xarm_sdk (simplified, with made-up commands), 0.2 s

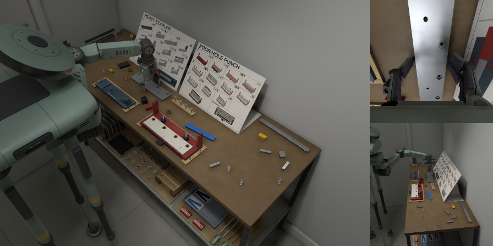R 721 210 19, 0 0 -100, 100 1 0, 84. Base. Camera -123 -926 1201, 48 49 -73, 71 -70 0
arm.set_servo_cartesian([720.6, 209.7, 19.2, -179.8, 0.0, 90.4])
arm.set_gripper_position(594)
base.move(0.0, 0.0, 0.0)

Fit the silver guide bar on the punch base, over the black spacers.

arm.set_servo_cartesian([720.6, 209.7, 19.2, -179.9, 0.0, 90.4])
arm.set_gripper_position(310)
base.move(-0.1, -0.2, 0.0)
